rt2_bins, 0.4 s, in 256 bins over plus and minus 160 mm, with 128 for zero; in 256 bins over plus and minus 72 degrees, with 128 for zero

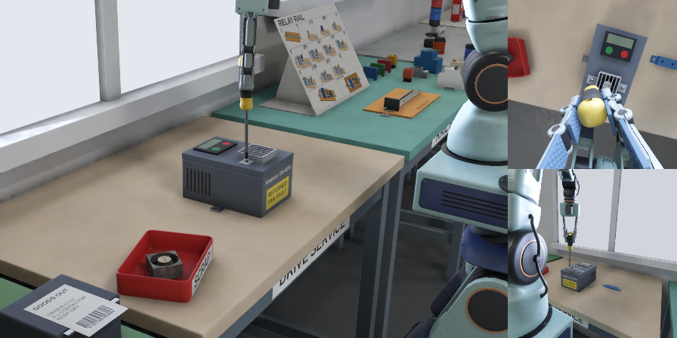R 433 199 276, 3 2 -100, 52 -85 0, 31. Base. Camera -253 1296 593, 48 -80 -36, -85 -53 3

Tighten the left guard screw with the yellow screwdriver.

0 126 128 128 128 128 46 214 128 128 128
